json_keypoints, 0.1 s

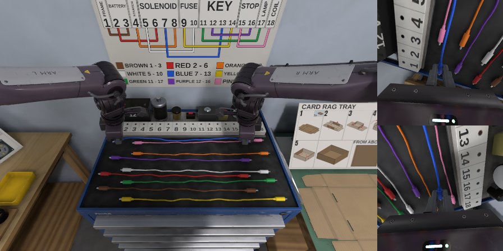R 580 -208 52, 11 -19 -98, 97 -17 15, 11. L 580 262 54, 11 18 -98, -97 -18 -14, 11. Base. Head 0 46. Camera 138 1 584, 70 0 -72, 0 -100 0
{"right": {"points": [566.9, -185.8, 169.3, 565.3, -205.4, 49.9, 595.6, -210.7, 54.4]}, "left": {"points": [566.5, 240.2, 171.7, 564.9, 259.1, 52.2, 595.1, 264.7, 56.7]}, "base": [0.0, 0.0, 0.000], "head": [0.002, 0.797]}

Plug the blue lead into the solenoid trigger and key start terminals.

{"right": {"points": [558.2, -197.3, 181.5, 569.9, -205.0, 61.9, 588.9, -210.5, 65.8]}, "left": {"points": [556.2, 245.0, 183.3, 569.0, 252.7, 63.8, 587.8, 258.3, 67.9]}, "base": [-0.2, -0.1, 0.000]}
